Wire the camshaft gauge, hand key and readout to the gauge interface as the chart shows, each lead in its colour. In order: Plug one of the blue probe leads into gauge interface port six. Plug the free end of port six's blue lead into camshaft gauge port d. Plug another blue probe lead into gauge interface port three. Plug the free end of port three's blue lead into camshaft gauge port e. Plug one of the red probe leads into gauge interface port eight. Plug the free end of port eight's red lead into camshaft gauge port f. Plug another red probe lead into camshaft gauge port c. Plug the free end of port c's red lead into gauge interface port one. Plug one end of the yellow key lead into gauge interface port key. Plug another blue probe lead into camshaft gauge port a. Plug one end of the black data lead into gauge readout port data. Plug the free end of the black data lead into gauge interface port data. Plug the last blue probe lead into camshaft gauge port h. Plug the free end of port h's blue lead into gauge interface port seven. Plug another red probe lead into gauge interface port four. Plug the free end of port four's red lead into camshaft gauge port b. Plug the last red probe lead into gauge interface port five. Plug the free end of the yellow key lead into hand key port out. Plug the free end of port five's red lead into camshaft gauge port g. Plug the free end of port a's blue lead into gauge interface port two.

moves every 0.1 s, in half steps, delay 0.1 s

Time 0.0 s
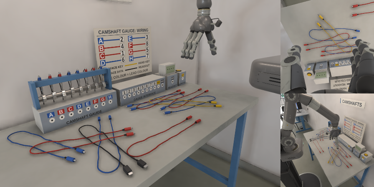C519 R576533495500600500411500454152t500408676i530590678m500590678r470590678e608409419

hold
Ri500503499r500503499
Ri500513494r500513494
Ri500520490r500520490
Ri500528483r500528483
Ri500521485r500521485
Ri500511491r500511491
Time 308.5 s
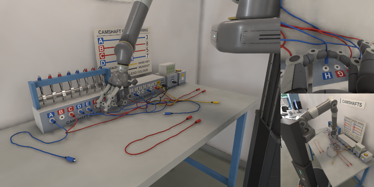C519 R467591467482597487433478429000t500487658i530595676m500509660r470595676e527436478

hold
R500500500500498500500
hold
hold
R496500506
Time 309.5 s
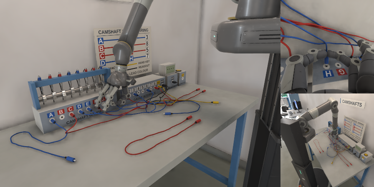C519 R465591470482597486434478429000t500487658i530595676m500509660r470597675e528438479

R493498504
R494494500
R494490500
R493488498
R493490498
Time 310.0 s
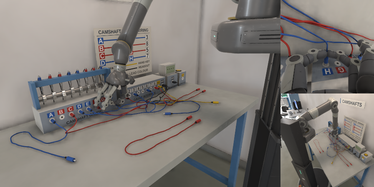C519 R464590470482597486433478429000t500487658i530595676m500508660r470595676e528438479

hold
hold
hold
R494496506
R491496511
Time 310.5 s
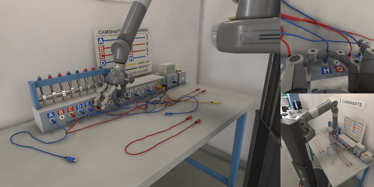C519 R464589470482597486433478429000t500487658i530595676m500508660r470595676e527437479

R488496515
R483496518
R481496519
R479496520
hold
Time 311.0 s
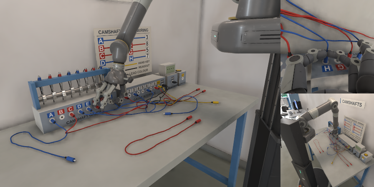C519 R462589471483597486433478429000t500487658i530595676m500508660r470595676e528439480

R486496513
R490496508
R495496504
R500496500
R501496497
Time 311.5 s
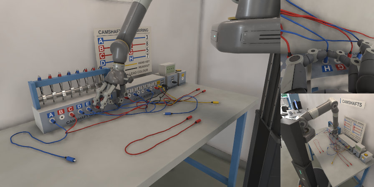C519 R462589471482597486433478429000t500487658i530595676m500508660r470595676e528438479

hold
R501498497
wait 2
Ri500503499m500490494r500502499
R500498500t500501498i500513493m500497497r500514493
R501498497t500495499i500524486m500506499r500519490
R501496497t500493500i500521487m500509500r500522486
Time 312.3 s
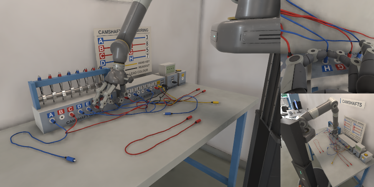C519 R463589471482597486433478429000t500487658i530599674m500508660r470599674e528438479

R502492499i500516489m500510501r500517487
R504486499i500509492m500505500r500511491
R508472491m500502500r500506495
R516458484502498499500i500503497
R542456475503486497500i500505496
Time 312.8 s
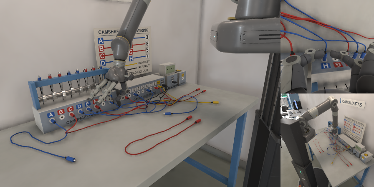C519 R463585470482597486433478429014t500480658i530621660m500517660r470624658e529434478

R570466470504474494500
R589480476506468492500i500503497
R598492483508464491500
R601500487508462491500
R599502487508464491500
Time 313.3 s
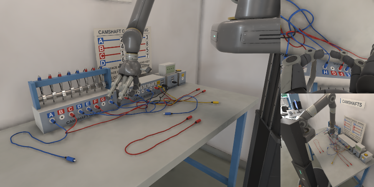C519 R486578464490599489454486412015t500480658i530625657m500517660r470625657e534421474

R602504488508464493500t500501500
R600504489509464495500
R594506489509466495500
R587508489509468495500
R583512489509472495500
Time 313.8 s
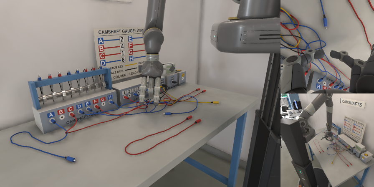C519 R510579461497600494483494402014t500480658i530625657m500517660r470625657e533413466

R577514491507474496500e422508421
R565516493508480497500e432522439
R552518497506490498500e448528461
R535516498e467524477
Re483512489
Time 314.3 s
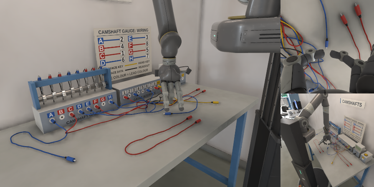C519 R531583459500600500504500400014t500481658i530625657m500517660r470625657e517416450

hold
R500500500
hold
R504512501
R511534501500502500500
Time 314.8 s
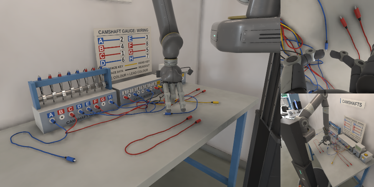C519 R532584459500600500504500400014t500481658i530625657m500517660r470625657e515418449

R513550502500504500500
R514552504500504500500
R511544502
R506532500501502502500
R502524499
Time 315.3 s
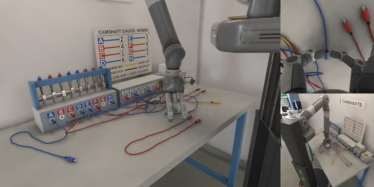C519 R535595459501600500501500400014t500481658i530625657m500517660r470625657e507432450

R500518500
R500512500
hold
hold
hold
Rt500505500m500495500
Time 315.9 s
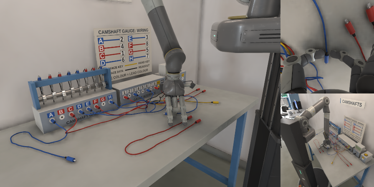C519 R535600459500600500500500400014t500481658i530625657m500517660r470625657e504437450

R500502500
Rt500505500m500495500
Rt500504500m500495500
Rt500504500m500495500
Rt500504500m500495500
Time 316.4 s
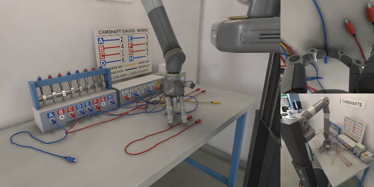C519 R535600459500600500501500400003t500486658i530625657m500512660r470625657e504437450

R500498500t500504500
R500496500t500502498i500499501m500495498r500499501
R502492499t500505496i500493506m500491494r500493506
R502486499t500508495m500487492
R500478500t500508495i500492506r500492506
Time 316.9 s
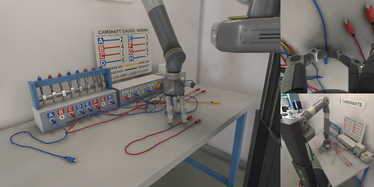C519 R535599459500600500501500400000t500488658i530621660m500509661r470621660e504436450

R499470503i500492506r500492506
R501470502i500492506r500492506
R502474499i500492505r500492505
R500484500i500492505r500492505
Ri500492505r500492505
